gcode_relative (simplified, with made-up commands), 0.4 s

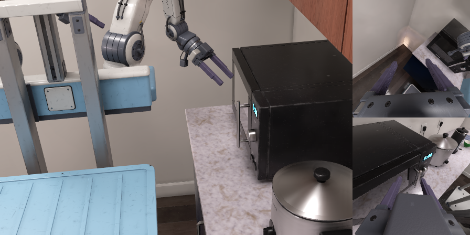R 379 -504 289, -56 -60 -57, -73 68 -1, 52. L 627 -59 424, 32 -67 -67, -65 -67 36, 80. Camera -1044 -291 975, 87 -2 -50, -7 -100 -7

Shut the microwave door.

T1 G91 G1 X11.7 Y15.5 Z12.4 A-0.1 B-0.2 C0.1 S79.6
T2 G91 G1 X-0.1 Y-0.4 Z0.0
